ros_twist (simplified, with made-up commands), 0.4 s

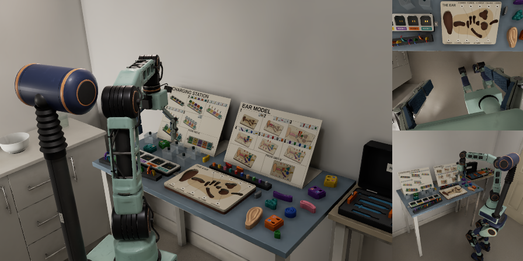R 411 136 308, 0 0 -100, 0 -100 0, 138. Base. Camera -768 -650 935, 81 42 -40, 44 -90 -5

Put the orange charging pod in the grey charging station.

twist: {linear: {x: -0.012, y: -0.031, z: -0.013}, angular: {x: 0.00, y: 0.00, z: -0.03}}
gripper: {position: 0.098}
cmd_vel: {linear: {x: 0.000, y: 0.000}, angular: {z: 0.000}}
